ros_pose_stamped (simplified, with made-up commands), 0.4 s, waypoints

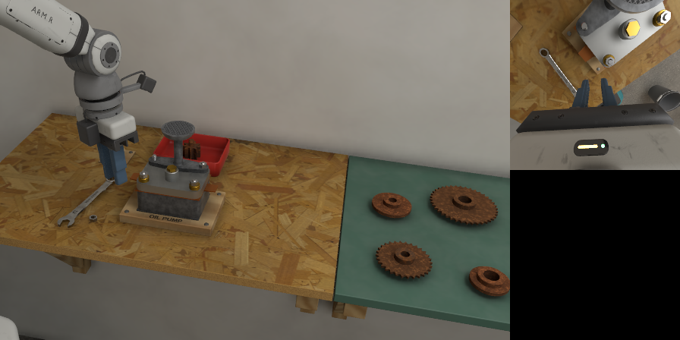R 420 -126 96, 2 -10 -99, -41 -91 8, 21. Camera -359 -632 685, 81 26 -53, 34 -94 6
pose: {position: {x: 0.4198, y: -0.1264, z: 0.0957}, orientation: {x: 0.976, y: -0.210, z: 0.019, w: 0.047}}
gripper: {position: 0.0211}

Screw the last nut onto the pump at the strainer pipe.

pose: {position: {x: 0.4082, y: -0.1093, z: 0.0807}, orientation: {x: 0.980, y: 0.190, z: -0.003, w: 0.065}}
